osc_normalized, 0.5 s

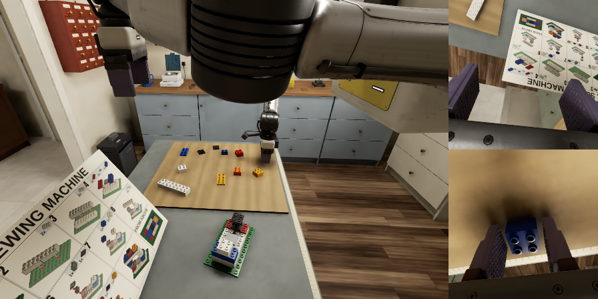R 225 -306 28, 0 0 -100, -15 -99 0, 44. L 614 49 442, 0 0 -100, 0 100 0, 94. Base. Camera 437 516 549, -3 -86 -50, -100 3 0

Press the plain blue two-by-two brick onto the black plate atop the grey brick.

[0.000, 0.000, 0.000, 0.000, 0.000, 0.000, 0.99, 0.000, 0.000, 0.000, 0.000, 0.000, 0.000, -1.00, 0.000, 0.000, 0.000]
